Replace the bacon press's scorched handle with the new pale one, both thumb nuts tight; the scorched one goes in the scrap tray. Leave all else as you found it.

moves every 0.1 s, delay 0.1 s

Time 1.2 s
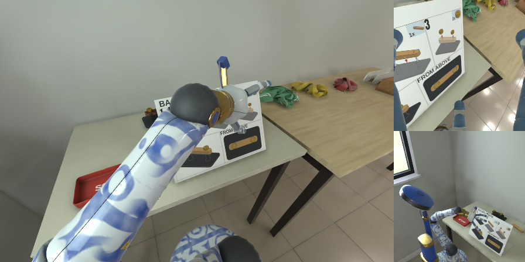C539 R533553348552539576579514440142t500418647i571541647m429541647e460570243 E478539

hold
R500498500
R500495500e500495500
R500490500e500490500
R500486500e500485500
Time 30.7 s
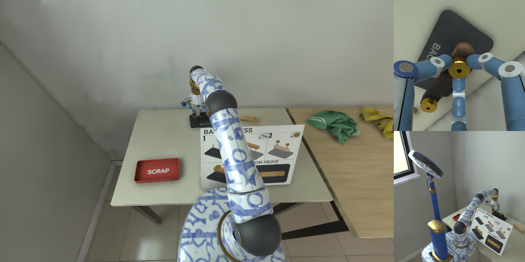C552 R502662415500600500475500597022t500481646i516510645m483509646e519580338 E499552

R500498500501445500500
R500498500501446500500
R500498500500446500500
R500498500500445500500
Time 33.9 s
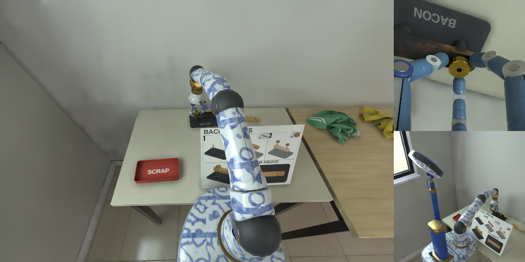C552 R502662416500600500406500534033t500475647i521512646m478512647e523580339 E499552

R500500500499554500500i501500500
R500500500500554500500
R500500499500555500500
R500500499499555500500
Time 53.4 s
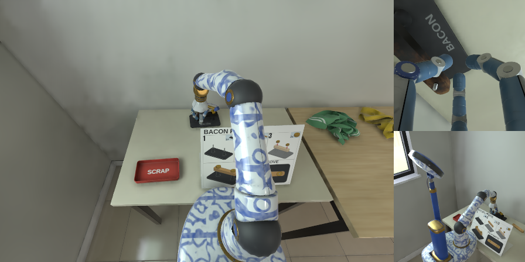C552 R507664403500600501418500442021t500481647i515509646m484509647e532567333 E499552

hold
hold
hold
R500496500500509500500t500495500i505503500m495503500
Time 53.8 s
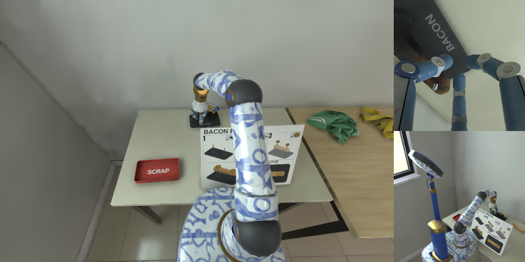C552 R507664403500600501418500442021t500481647i515509646m484509647e532567333 E499552

R500491500500519500500t500489500i510506500m491506500
R501487500500531500500t500488500i511506500m489506500
R503485501499541500500m492505500
R505485503499548500500
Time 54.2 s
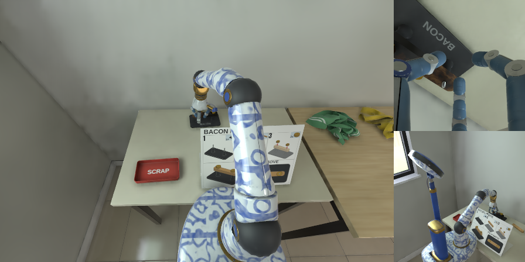C552 R507660403500600501404500473042t500470647i525514646m475514647e530565332 E499552

R506485505500551500500i502501500
R508488506500553501500
R510491507499553501500
R512495509499553500500
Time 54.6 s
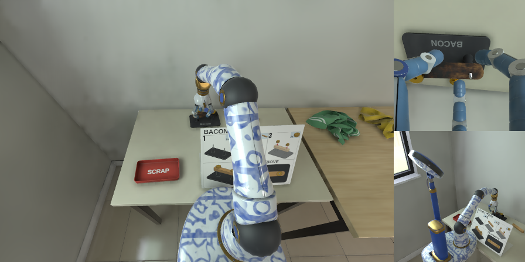C552 R510654405500600501411499546048t500468647i527516646m472516647e527564330 E499552

R512498509499553500500
R511500508500553500500
R512500509500553500500
R512500509500552500500
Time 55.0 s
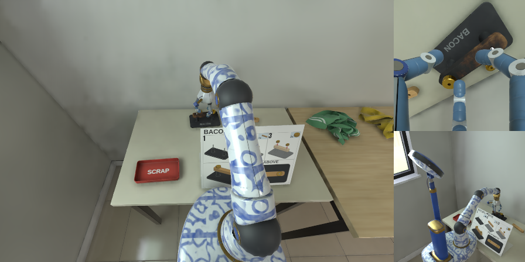C552 R515653409500600500469500595048t500468647i528516646m472516647e525566332 E499552

R512499509500553500500
R513499509500553500500
R513500509500553500500
R514500509500553500500
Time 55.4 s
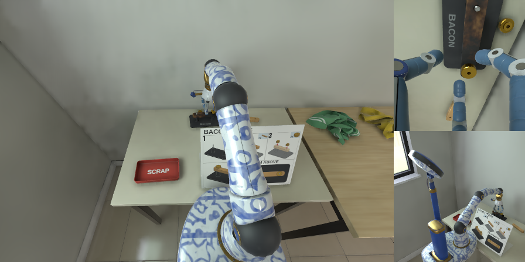C552 R521653413500600500553500585048t500468647i528516646m472516647e523571334 E499552

R514501510500552500500
R513503509500550500500
R511506508500544500500
R507508505500535500500
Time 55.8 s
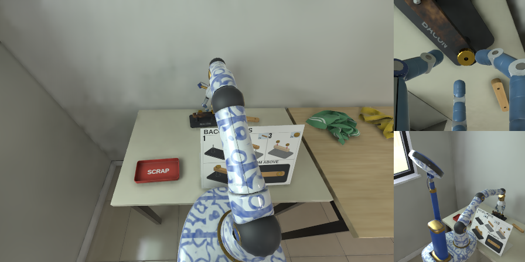C552 R526654417500600500596500529048t500468647i528516646m472516647e523576337 E499552

R504508503500524500500
R501505501500512500500
hold
hold
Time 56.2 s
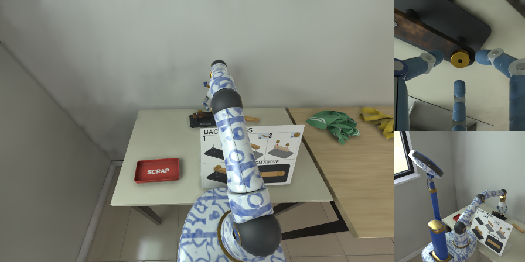C552 R527656418500600500600500507048t500468647i528516646m472516647e523578338 E499552

R501504500t500503500i498499500m503498500
R501508500t500509500i493496500m508495500
R500511501500499500500t500513500i490494500m511494500
R500511500t500505500i493496500m507496500
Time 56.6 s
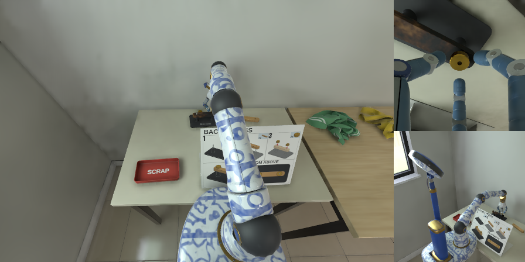C552 R527659418500600500600500507038t500474647i524514647m477514647e523579339 E499552

R500508500t500505498i494497498m506496497
R500504500t500509496i489494495m511493494
Rt500514494i484491492m516490491
R500501500t500513495m516491492
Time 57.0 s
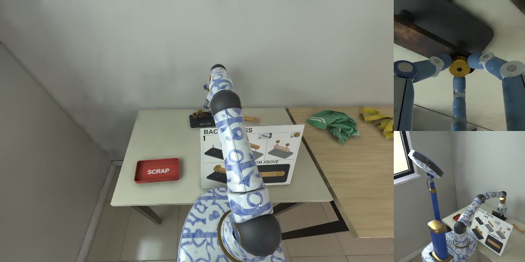C552 R527662418500600500600500508023t500481646i517510645m483509645e523580339 E499552

Ri486491493
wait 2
R500500500500488500500
R500500500500475500500
R500500501501461500500
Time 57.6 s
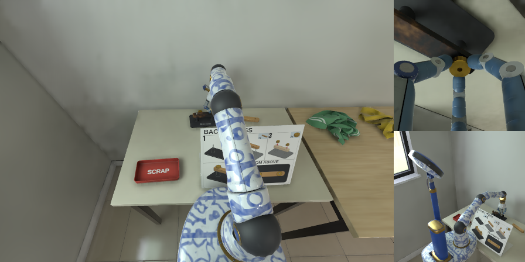C552 R527662418500600500597500525022t500481646i517511645m483509645e523580339 E499552

R500500501501451500500
R500500500500446500500i487490493m517494492
R500500500500445500500
R500500500500445500500
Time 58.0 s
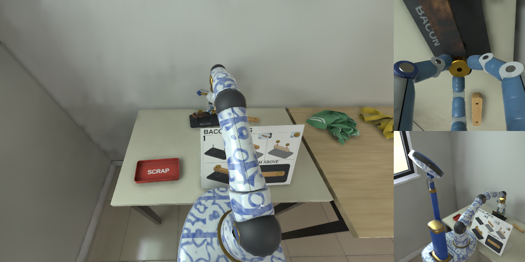C552 R527662418500600500562500578022t500481646i516511645m483509646e526579339 E499552

R500500500500445500500
R500500500500445500500
R500500500501444500500
R500499500501445501500
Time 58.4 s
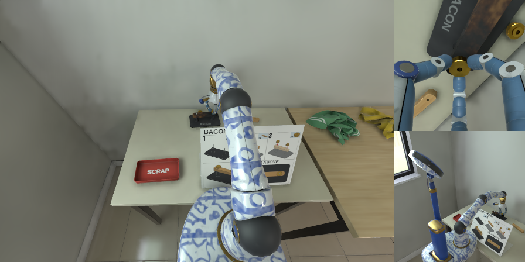C552 R527662418500600500476500597022t500481646i517511645m483509646e530578339 E499552

R500499500500445500500
R500500500500445500500
R499499500500445500500
R500499500501445500500
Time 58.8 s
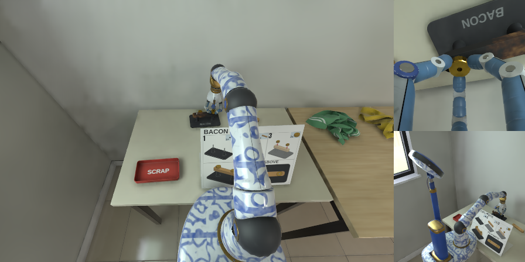C552 R527662418500600500413500550022t500481646i517510646m483509646e534579340 E499552

R500499500501445500500
R500499500501445500500
R500499500500445500500e504502501
R500499500500445500500
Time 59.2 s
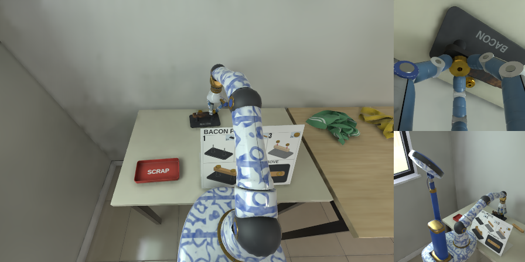C552 R527662418500600500404500473022t500481646i517510646m484510646e537579340 E499552

R500499500501444500500
R500499500501445500500
R500499500501445500500
R500499500501445500500
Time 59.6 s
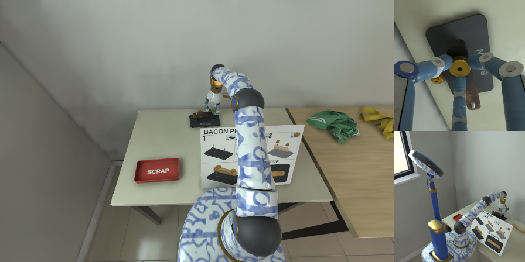C552 R527662418500600500445500416022t500481646i517511646m484510646e539579340 E499552

R501499500501449500500
R500499500500467500500
R500499500500487500500
Rt500510496i489490494m514495494
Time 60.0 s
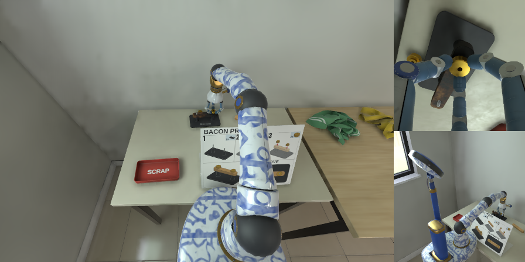C552 R527662418500600499501499400022t500481646i517511646m484510646e542580340 E499552

Rt500511495i487489493m516494493
R501499500t500509496i489492494m513495494
Rt500503499i496498498m504498498
R501499500500503500500t500499500i500501500m499500500
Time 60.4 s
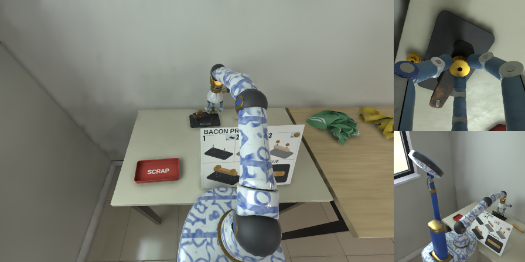C552 R527662418500600500501500400023t500481646i517511646m483510646e542580340 E499552

R501499500500512500500t500499500i501501500m499500500
R500500500500523500500t500498500i502501500m499501500
R500500500500538500500t500498500i502501500m499501500
R500500500499549500500i502501500m499500499
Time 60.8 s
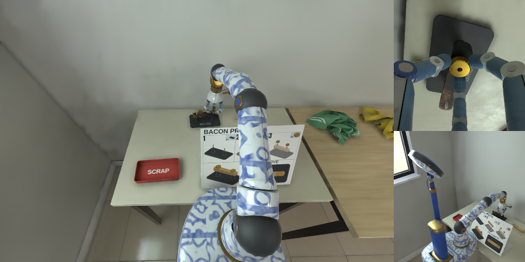C552 R527662418500600500469500405028t500479646i519512646m481512647e541580340 E499552

R499500499499554500500i501500500
R499500499499555500500
R500500499500555500500t500498500i501500500m499501500
R500500500500554500500m498501501
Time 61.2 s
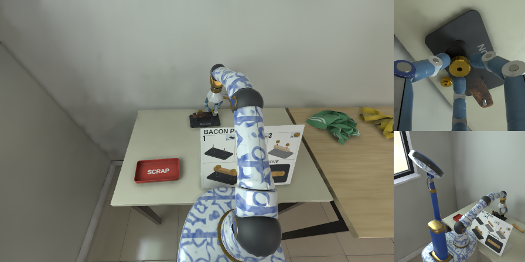C552 R527662418500600500410500456030t500477646i520512646m480512646e538579340 E499552

R500500500499554500500t500498500
R500500500499555500500i501500500
R500500500500555500500
R500500500500555500500
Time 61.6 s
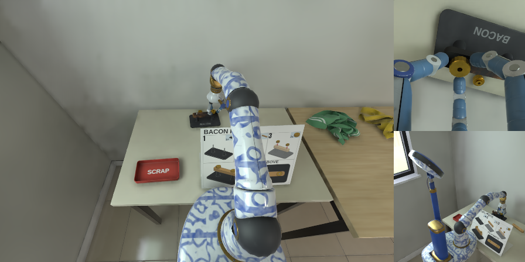C552 R527662418500600500403500524033t500475646i521512646m479512647e535579340 E499552

R500500500500555501500
R500500500499555501500
R500499499499555500500
R500500500499555500500
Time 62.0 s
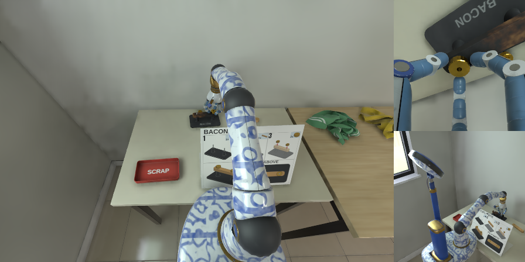C552 R527662418500600500460500591033t500475646i521512646m479512647e531578339 E499552

R500500500500555500500
R500500500500555500500
R500500500500555500500
R500500500499555500500
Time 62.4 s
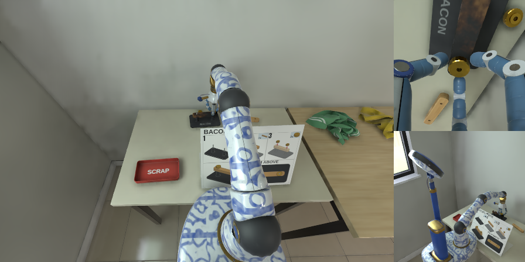C552 R527662418500600500538500593033t500475646i521512646m479512647e527579339 E499552

R500500500499555500500
R500501500500555500500
R500501499500555500500
R500500499500552500500
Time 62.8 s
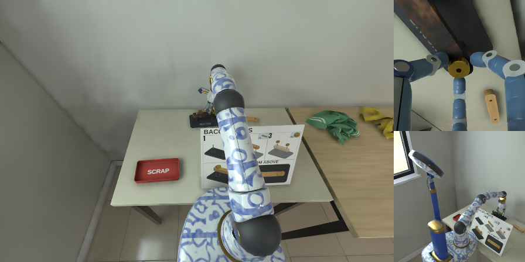C552 R527662418500600500589500546033t500475646i521512646m479512647e525580339 E499552

R501499500500533500500
hold
hold
R500500500
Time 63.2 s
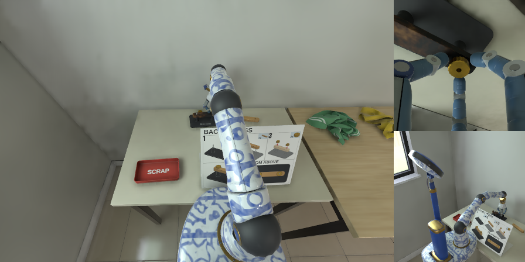C552 R527662418500600500600500508033t500475646i521512646m479512647e523580339 E499552

Rt500503500i498499500m502499500
Rt500505500i496498500m504497500
R500500500500499500500
R500500500500498500500t500504500i496498500m504498500
R500500500500495500500t500502499i498499499m503498498
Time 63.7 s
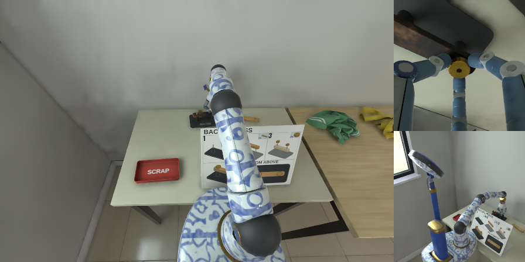C552 R527662418500600500600500510026t500480647i518510646m482510647e523580339 E499552

R500499500500488500500t500505497i494497497m507496496
R500499500500479500500t500507497i492495496m509495495
R500499500500464500500t500507497i492495496m510495496
R500499500500452500500
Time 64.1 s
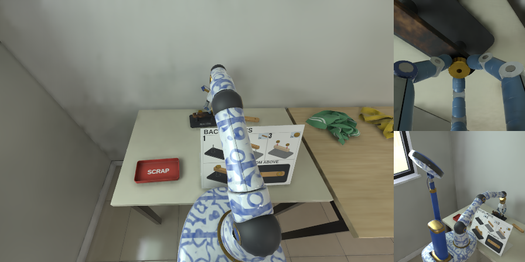C552 R527662418500600500592500540023t500481646i516510646m483509646e524580339 E499552

R500499500500446500500t500507497i493494496m510496495
R500499500501445500500t500508496i491493495m512495494
R500498500501445500500t500510495i490493494m513494493
R500498500500445500500i489493494m514494493
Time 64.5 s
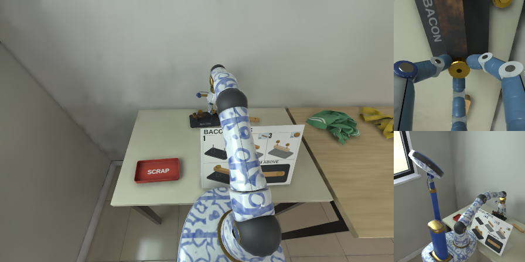C552 R527662418500600500545500589022t500481646i516510645m483509646e527579339 E499552

R500498500500444500500
R500498500500445500500t500510496
R500498500501445500500
R500498500501445500500e506498500
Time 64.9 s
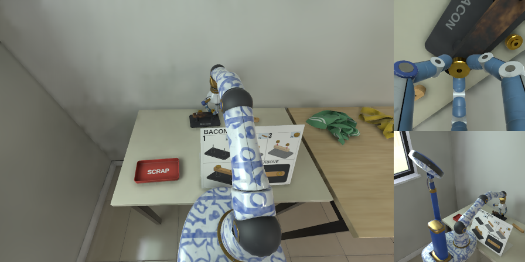C552 R527662418500600500467500594022t500481646i516510645m483509646e530579339 E499552

R500498500500445500500
R500498500500444500500
R500498500500445500500
R500498500501445500500
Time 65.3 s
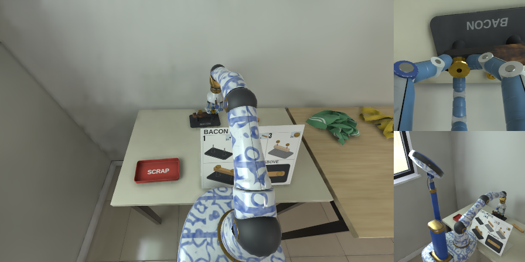C552 R527662418500600500409500541022t500481646i517510645m484509646e533578340 E499552

R500498500501445500500
R500498500501445500500
R500498500500446500500
R500497500500445500500
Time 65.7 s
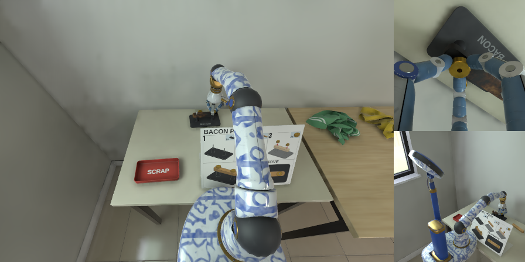C552 R527662418500600500407500462022t500481646i517510645m484510646e537579340 E499552

R500498500501445500500
R500498499501445500500
R500497499501445500500i489492494
R500497499500449500500
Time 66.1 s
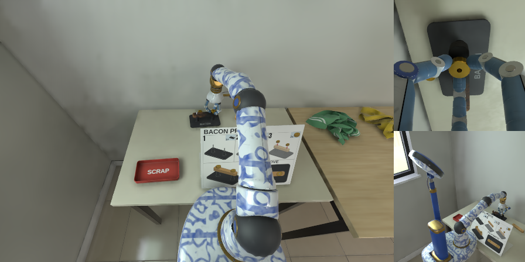C552 R527662418500600500462500407022t500481646i517510645m483510646e541580340 E499552

R501497499500467500500
R501498500500487500500
hold
hold
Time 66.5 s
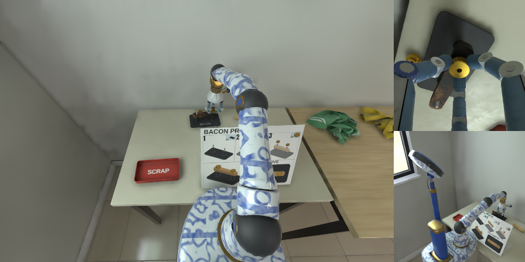C552 R527662418500600500502500400022t500481646i517509645m483510646e543581340 E499552

Rt500506497i493495496m508496496
R500497500500503500500t500502499i498498499m503498499
R500498500500512500500t500499500i501500500m499500500
R500498499500523500500t500499500i501501500m499500500
R500499499500538500500t500498500i501501500m499500500
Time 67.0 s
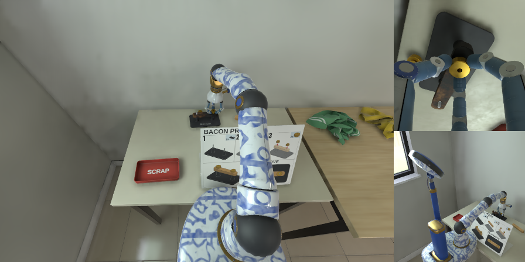C552 R527662418500600500494500400025t500480646i518510646m482511646e542581341 E499552

R501500500500549500500t500498500i501501500m498501500
R500500500499554500500
R500500500499555500500m499500499
R500500500499555500500t500499500
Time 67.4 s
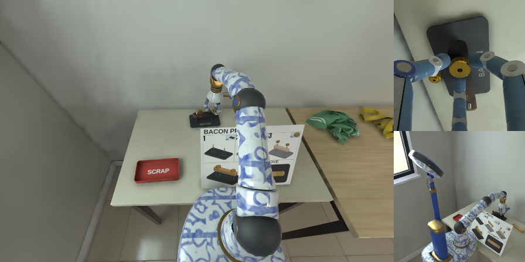C552 R527662418500600500427500431029t500478646i519511646m480512646e539579340 E499552

R500500499500555500500t500498500i501501500m499500500
R500500499500555500500
R500500500500555500500i501501500
R500500500499555500500m499501500
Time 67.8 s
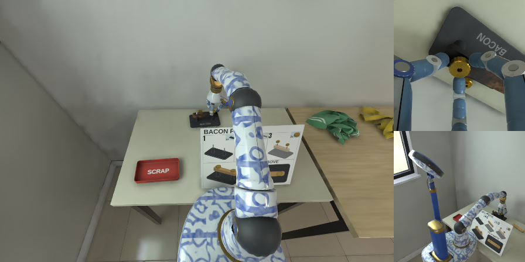C552 R527662418500600500400500494031t500476646i520511646m480511646e536578340 E499552

R500500500499555501500i501501500
R500500500500555500500
R500500500500555500500
R500500500499555500500
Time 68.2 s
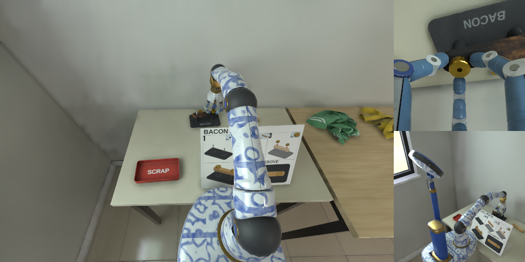C552 R527662418500600500427500568033t500476646i521512646m479512646e533578340 E499552

R500500500499555501500
R500500500500555500500
R500500499500555500500
R500499500500555500500
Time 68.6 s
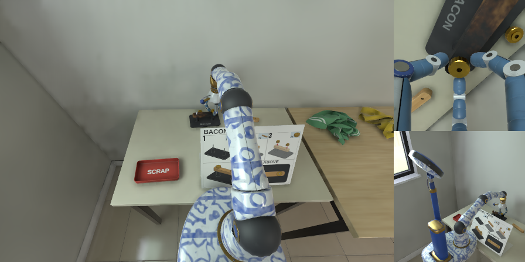C552 R527662418500600500498500600033t500476646i521513646m479512646e529579339 E499552

R500500500499555500500
R501500500499555500500
R500500500500555500500e488502499
R500500499500555500500
